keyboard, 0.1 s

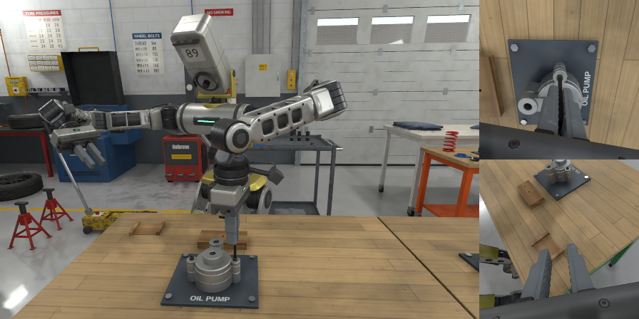R -407 192 714, 68 64 -36, -47 0 -88, 21. L -18 290 481, 0 100 0, -27 0 -96, 5. Base. Camera 404, 0 26 97, 100 1 0

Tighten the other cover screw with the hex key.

L> e10 x5
